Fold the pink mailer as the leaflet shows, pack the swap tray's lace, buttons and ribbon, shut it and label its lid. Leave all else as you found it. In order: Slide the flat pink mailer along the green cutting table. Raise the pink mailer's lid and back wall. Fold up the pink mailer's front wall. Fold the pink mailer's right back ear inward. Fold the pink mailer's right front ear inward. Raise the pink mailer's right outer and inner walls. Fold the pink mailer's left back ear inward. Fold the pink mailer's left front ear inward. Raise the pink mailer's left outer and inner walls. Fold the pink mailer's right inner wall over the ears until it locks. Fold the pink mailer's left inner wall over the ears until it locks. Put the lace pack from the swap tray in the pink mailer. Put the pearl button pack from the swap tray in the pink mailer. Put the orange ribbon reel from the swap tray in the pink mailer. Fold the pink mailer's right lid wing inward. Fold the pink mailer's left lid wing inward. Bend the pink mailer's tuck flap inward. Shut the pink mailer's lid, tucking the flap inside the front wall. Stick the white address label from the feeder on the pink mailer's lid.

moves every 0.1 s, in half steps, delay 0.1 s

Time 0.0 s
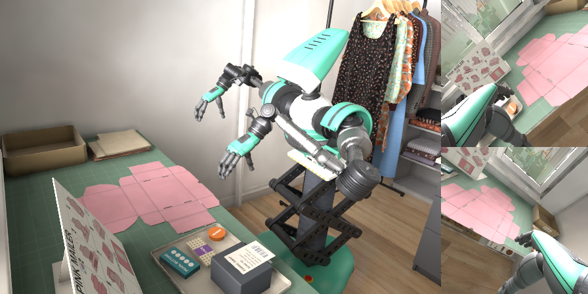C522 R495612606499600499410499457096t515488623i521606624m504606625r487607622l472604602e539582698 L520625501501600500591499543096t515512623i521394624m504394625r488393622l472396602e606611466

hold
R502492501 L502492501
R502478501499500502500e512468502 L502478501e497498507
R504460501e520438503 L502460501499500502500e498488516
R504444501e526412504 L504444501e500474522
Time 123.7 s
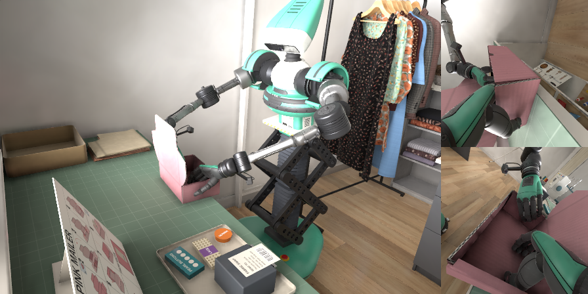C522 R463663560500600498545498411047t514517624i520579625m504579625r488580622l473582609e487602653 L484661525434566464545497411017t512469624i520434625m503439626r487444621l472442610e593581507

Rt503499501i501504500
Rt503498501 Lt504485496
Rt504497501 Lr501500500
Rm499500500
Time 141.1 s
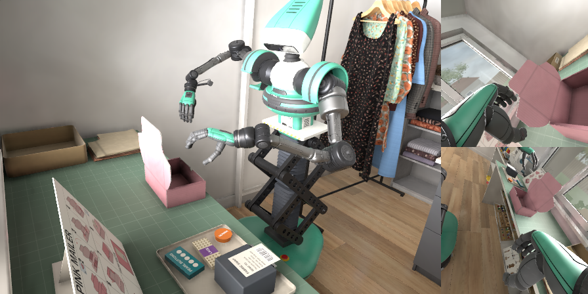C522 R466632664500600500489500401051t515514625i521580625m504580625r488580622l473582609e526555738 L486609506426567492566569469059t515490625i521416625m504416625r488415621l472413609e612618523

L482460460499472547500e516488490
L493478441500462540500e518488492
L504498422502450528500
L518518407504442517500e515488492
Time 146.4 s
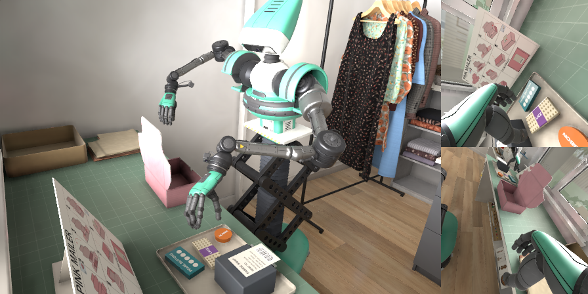C522 R443632651500600500487500401051t515514625i521580625m504580625r488580622l473582609e504555725 L497640452523591464584500554064t515493625i521413625m504414625r488413621l473411609e590601497

L502520501
L503558500500502500500
L506588500
L503596500
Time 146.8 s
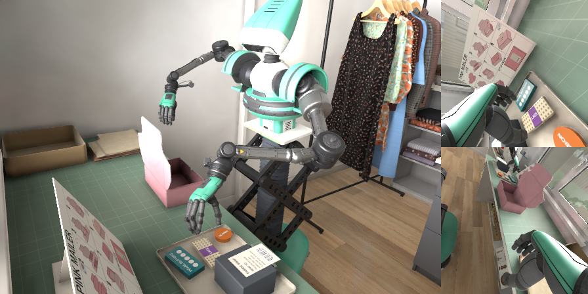C522 R443632651500600500487500401051t515514625i521580625m504580625r488580622l473582609e504555725 L498650452523591464585500553065t515493625i521413625m504413625r488413621l473411609e591604499

L502582501
L499564502
L500540500
hold
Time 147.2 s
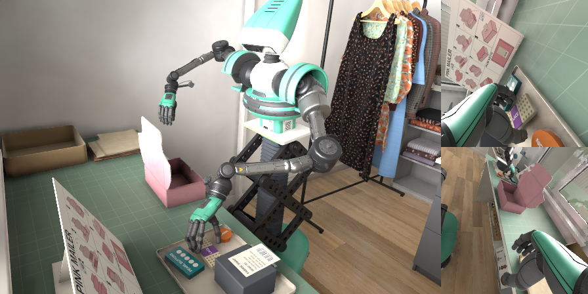C522 R443632651500600500488500401051t515514625i521580625m504580625r488580622l473582609e504555725 L498664453523591464585500553065t515493625i521413625m504413625r488413621l473411609e590608501

hold
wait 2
Lt500496500i500507501m500506500r500506500l500504500
Lt500490500i500512500m500511500r500511500l500510500
Lt500490500i500512500m500512500r500512500l500510500
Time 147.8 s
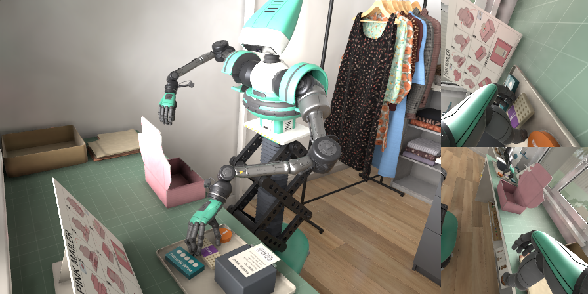C522 R443632651500600500487500401051t515514625i521580625m504580625r488580622l473582609e504555725 L498664453522591464585500553059t515491625i521416626m504417625r488417622l473414610e590608501

Lt500490500i500511500m500511500r500511500l500510500
Lt500501500i500501500m500500499r500505500l500504500
Lt501492499i500503499m500501499l500503500
Lt501482497i500507499m500503499
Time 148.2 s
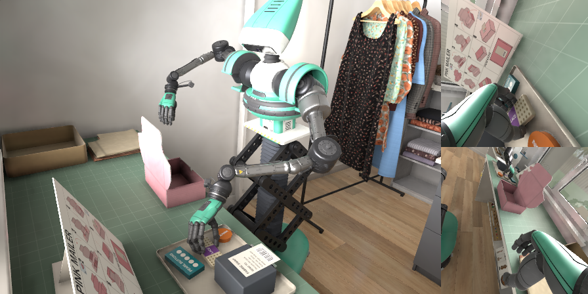C522 R443632651500600500487500401051t515514625i521580625m504580625r488580622l473582609e504555725 L498664453522591464585500553047t515487625i521424626m504424625r488429622l473425610e590608501

Lt502477495i500511498m500506499
hold
Lt501477495i499516497m500510498r500503500l500504500
Lt501478495
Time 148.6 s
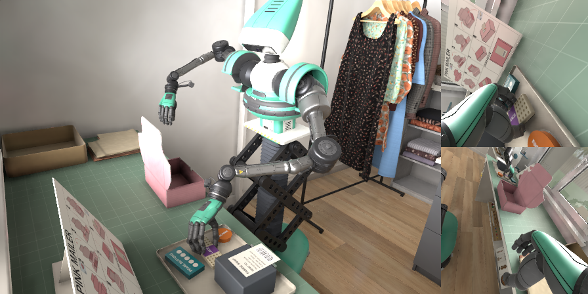C522 R443632651500600500488500401051t515514625i521580625m504580625r488580622l473582609e504555725 L498664453522591464585500553044t515482624i521424625m504423625r488429622l473426610e590608501

hold
hold
L501474498
L501446498
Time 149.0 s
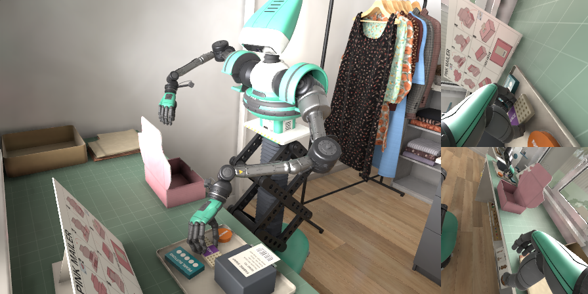C522 R443632651500600500487500401051t515514625i521580625m504580625r488580622l473582609e504555725 L498663453522591464585500553043t515483624i520424625m503425625r488432622l473430610e590608501

L498416499
L499410504e507468482
L503412515
L504426535
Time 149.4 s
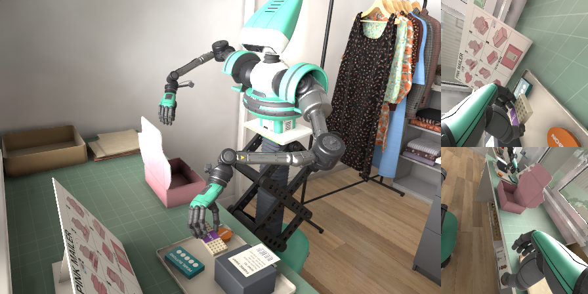C522 R443632651500600500487500401051t515514625i521580625m504580625r488580622l473582609e504555725 L498646453522591464585500553042t515482624i521424626m503426625r488432622l473430610e592602498

L507458566
L510486593
L512504610
L509504613
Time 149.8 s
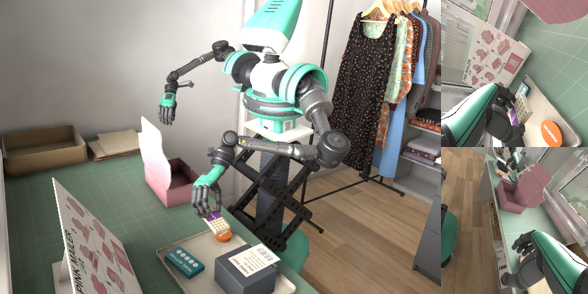C522 R443632651500600500487500401051t515514625i521580625m504580625r488580622l473582609e504555725 L500641470522591464585501553042t515482624i521424626m503426625r488432622l473430610e595602498

L492504609
L470504603
L450504599501502498500
L441502597e420536524
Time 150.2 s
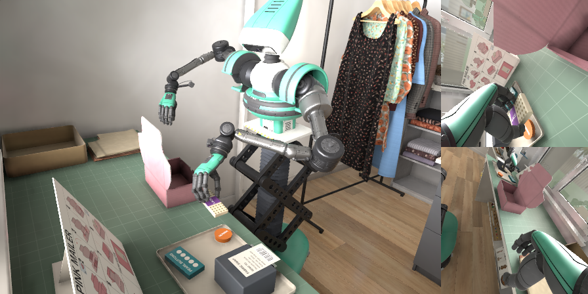C522 R443632651500600500488500401051t515514625i521580625m504580625r488580622l473582609e504555725 L495641490522591464585500552042t515482624i521424626m503426625r488432622l473430610e588609501

L438500597
L440500596
L441502597
L440500596t500478496i500516497m501506499
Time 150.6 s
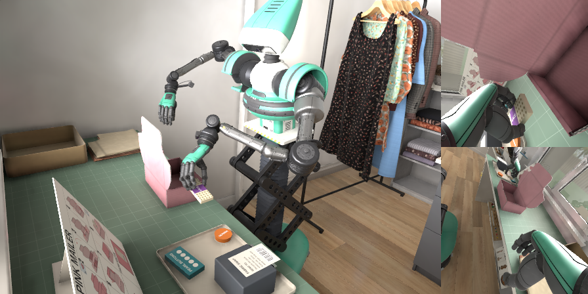C522 R443632651500600500487500401051t515514625i521580625m504580625r488580622l473582609e504555725 L483642510522591464585500552042t515482624i521424626m503426625r488432622l473430610e571615508

L440500596
L440500596e418508551
L441502597t501482496i499514497e421502553
L442506593t502484497i499513498m501505499
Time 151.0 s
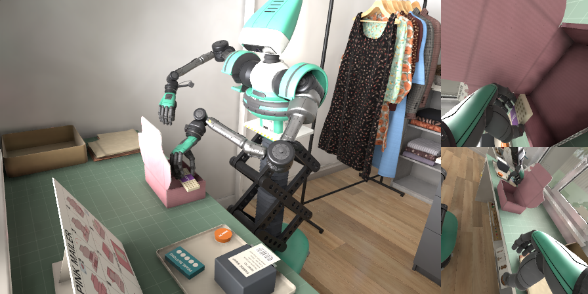C522 R443632651500600500487500401051t515514625i521580625m504580625r488580622l473582609e504555725 L471642529522591464585500552042t513482624i522424626m504426625r488432622l473430610e554617519

L451534576t502481496i499514497m501506498
L461564556t502484497i499513498m500505499
L480590530t502481496i499514497
L492594512t502479496i499515497m500506499
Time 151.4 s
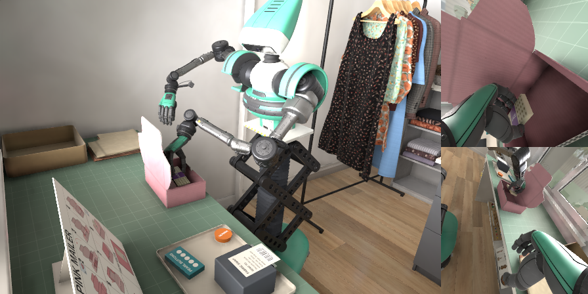C522 R443632651500600500488500401051t515514625i521580625m504580625r488580622l473582609e504555725 L463652541522590464585500552043t514483624i522424626m504426625r488432622l473430610e546620529

L500578500t502478495
L501552498t503478495
L501526498m501507498
hold
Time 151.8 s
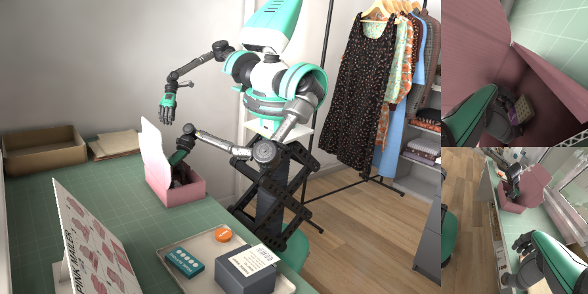C522 R443632651500600500488500401051t515514625i521580625m504580625r488580622l473582609e504555725 L463663541522591463585501552042t514483624i521425626m504426625r488432622l473430610e548622531

hold
hold
L498500499500500500500
hold
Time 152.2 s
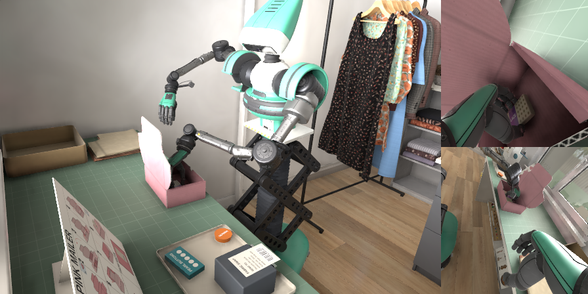C522 R443632651500600500487500401051t515514625i521580625m504580625r488580622l473582609e503555725 L463663541521591463585501552042t514483624i521425626m504427624r488432622l473430610e549622531

hold
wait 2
L500500500500500500500
hold
hold
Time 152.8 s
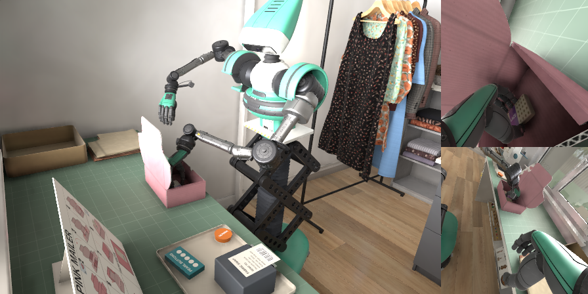C522 R443632651500600500487500401051t515514625i521580625m504580625r488580622l473582609e504555725 L463663541521590463585502552042t515483624i522424626m504426625r488432622l473430610e548622531

hold
Lt502483497i499512498m500504499
Lt500494500i500504500m500501500
Lt500501500i500499500m500499500r500499500l500499500
Lt500501500i500499500r500498500l500498500
Lt500501500i500499500m500497500r500497500l500497500
Lt500502500i500498500m500497500r500497500l500497500
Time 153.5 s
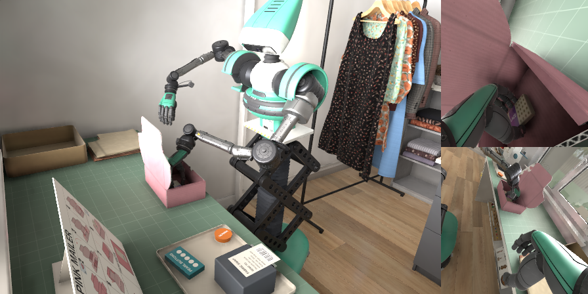C522 R443632651500600500487500401051t515514625i521580625m504580625r488580622l473582609e504555725 L463663541521590463585502552047t515485624i522422626m504425625r488430622l473428610e548622531

Lt500505499i500495499m500493500r500493500l500493500
Lt500507500i500492500m500491501r500487500l500485500
Lt500505500i499494500r500488500
Lr500492500l500494499
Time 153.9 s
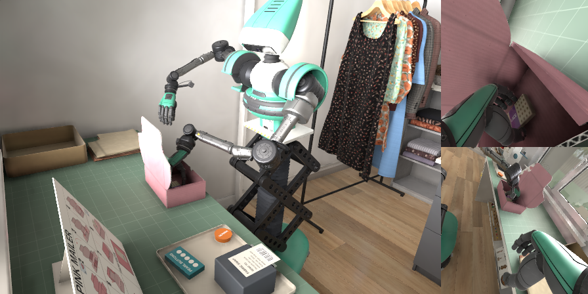C522 R443632651500600500487500401051t515514625i521580625m504580625r488580622l473582609e504555725 L463663541521590463585502552061t514492624i522415626m504416625r488417622l472413610e548622531

hold
hold
Li500501500
Lt501499500
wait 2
L504460498504500498500t500502500i500497500m500497500r500497500l500497500
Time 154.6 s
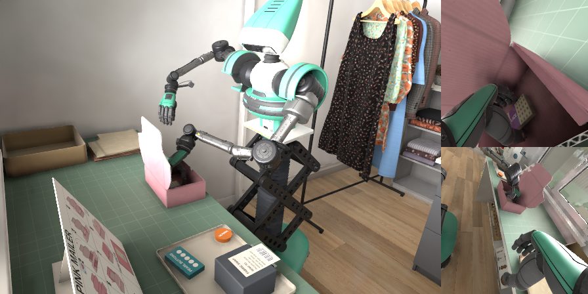C522 R443632651500600500487500401051t515514625i521580625m504580625r488580622l473582609e504555725 L463663541521590463585502552062t515492624i521415626m504415626r488414622l472412609e548622531

L508422496505500497500t500507500i500493500m500493500r500493500l500496499
L517400486l501496499
L529410469l500496499
L544438443
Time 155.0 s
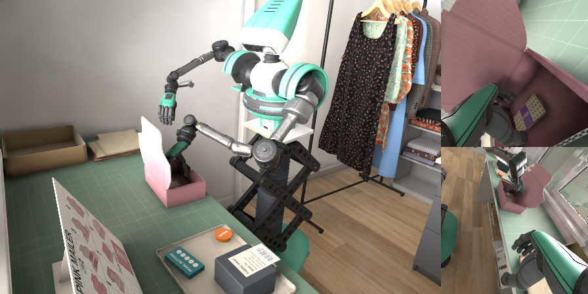C522 R443632651500600500487500401051t515514625i521580625m504580625r488580622l473582609e504555725 L465649540522591465585499552074t515498624i521409626m504409626r488408622l473407608e549620526

L552466421e552488442
L559490409e567490439
L558496405e575488443
L559500406e578488448
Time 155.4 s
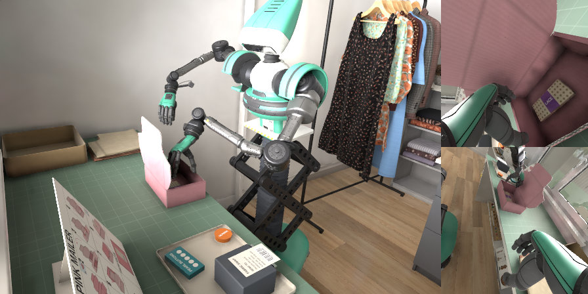C522 R443632651500600500487500401051t515514625i521580625m504580625r488580622l473582609e504555725 L474643526522591465585499552075t515498624i521408626m504408626r488407622l473407608e557618517

L559498403
L560500404
L559498403
L558500405
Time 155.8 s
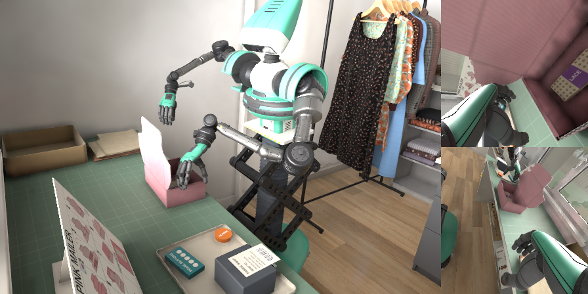C522 R443632651500600500488500401051t515514625i521580625m504580625r488580622l473582609e504555725 L485643507522591465585499552075t515498624i521408626m504408626r488407622l473407608e574615508

L558500405
L558500405
L548498404500498500500
L511496404503492503500e519472484
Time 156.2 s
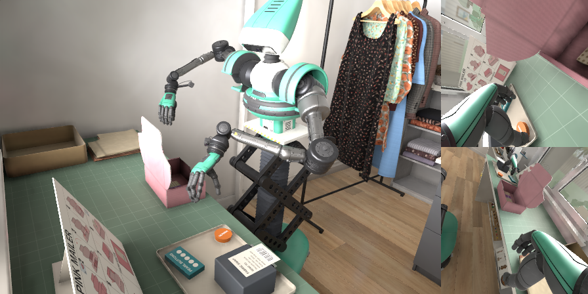C522 R443632651500600500487500401051t515514625i521580625m504580625r488580622l473582609e504555725 L497643488523591465585499552075t515498624i521408626m504408626r488407622l473407608e590609502

L469496403508486506500
L444496402509482508500
L441498403509482508500
L441496403509482508500
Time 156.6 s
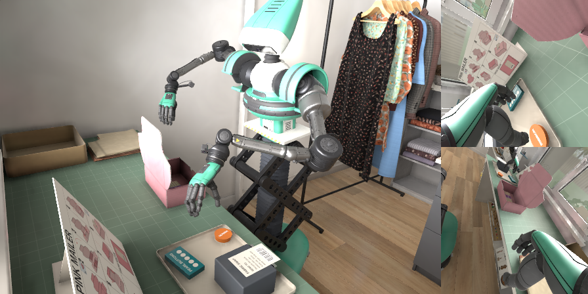C522 R443632651500600500487500401051t515514625i521580625m504580625r488580622l473582609e504555725 L493642466523593472580499560075t515498624i521408626m504408626r488407622l473407608e584606500

L443496404509482511500
L441494405509482511500
L445496411508484509500
L461496444503490505500
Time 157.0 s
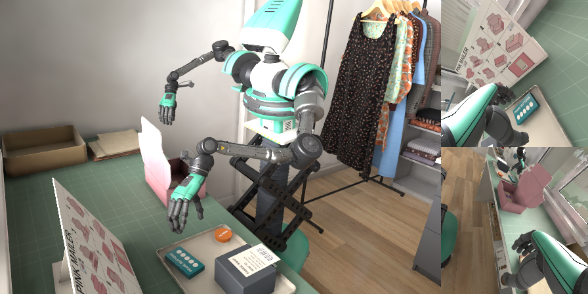C522 R443632651500600500488500401051t515514625i521580625m504580625r488580622l473582609e504555725 L481642447520596482572498570075t515498624i521408626m504408626r488407622l473407608e566603502

hold
hold
L502500501
L500500500
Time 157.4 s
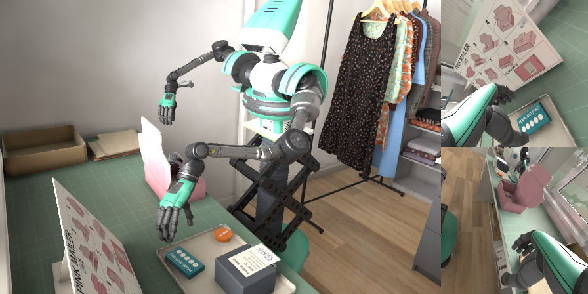C522 R443632651500600500487500401051t515514625i521580625m504580625r488580622l473582609e504555725 L478642442519597483570498572075t515498624i521408626m504408626r488407622l473407608e563602502

hold
L498520499
L500556497497502500500
L501584498
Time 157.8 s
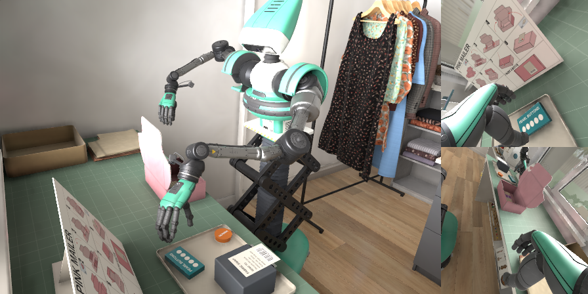C522 R443632651500600500487500401051t515514625i521580625m504580625r488580622l473582609e504555725 L478644442519597483570499572075t515498624i521408626m504408626r488407622l473407608e563603503

L501592498
L500580500499500502500
L500562500
L500538500
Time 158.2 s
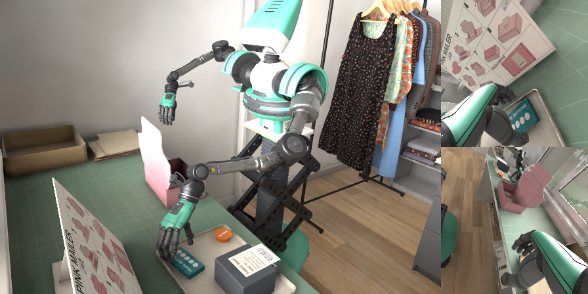C522 R443632651500600500488500401051t515514625i521580625m504580625r488580622l473582609e504555725 L478661442519597482570500571075t515498624i521408626m504408626r488407622l473407608e561607506

hold
L504514501m501498500
hold
hold
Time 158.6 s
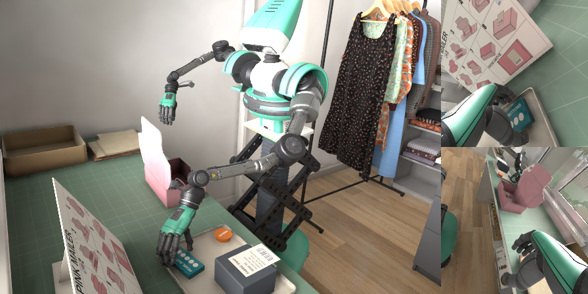C522 R443632652500600500487500401051t515514625i521580625m504580625r488580622l473582609e504555725 L478663442517597480570502571076t515499624i521406625m503408625r488407622l473407608e562608506

Lt500496500i501500500m501503501r500503500l500503501
Lt500490500m501508501r500508500l500509501
Lt500487500m501513501r500512500l500513501
Lt500488500r500512500l500510500
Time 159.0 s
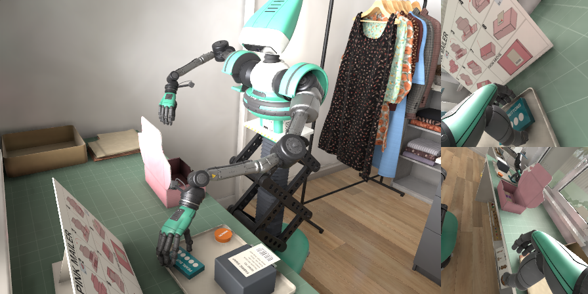C522 R443632652500600500487500401051t515514625i521580625m504580625r488580622l473582609e503555725 L477663441517596480570502571069t515492624i521406625m503410625r488413622l473415610e562608506

Lt500489500m501512500r500512500l500503500
Lt500501500m500499500r500498500l500497500
Lt501492499i499508501m500501499r500495500l500494500
Lt501482497i499513501m500504499
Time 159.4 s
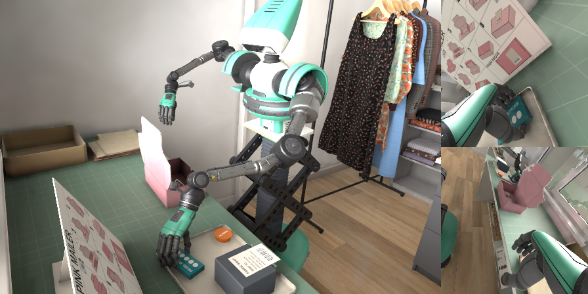C522 R443632651500600500487500401051t515514625i521580625m504580625r488580622l473582609e504555725 L478664442518597481570501571060t515486624i522404625m504418625r487420622l473419610e561608507

Lt502475495i499517501m500507499r500499500
Lt501479496m501508499r500503500
Li499516501m501509499
Lr500502500
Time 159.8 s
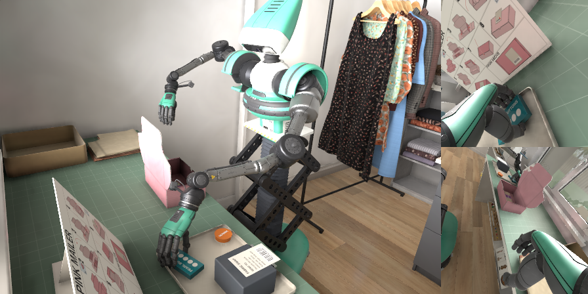C522 R443632651500600500487500401051t515514625i521580625m504580625r488580622l473582609e504555725 L478664442518597481570501571054t517481624i521406625m503417625r487419622l473415609e561608507

Lt499481496i499516501r500499500
hold
L503488500
L503462500m501507499r500502500
L503428500t498482496m501509498e514478480
L503402500t500479495i499516499m501514497r500504499l500501500
